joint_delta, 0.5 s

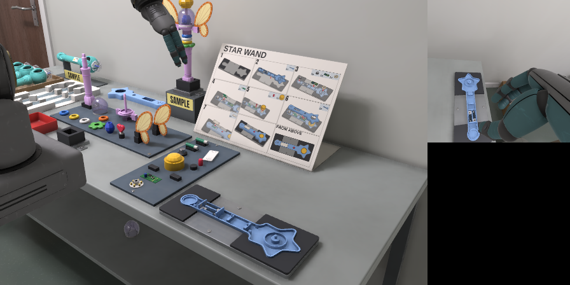R joints -71 -10 -73 115 -47 78 149, 391 -160 330, 36 -15 -92, -61 -78 -11, 30, tips 13 18 105, 18 61 105, 3 61 105. Torso joints 573. Base. Camera -223 -732 527, 71 56 -43, 62 -79 0

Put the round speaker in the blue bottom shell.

R803713854457624463449501t500500500i500500500m500500500 B500500500
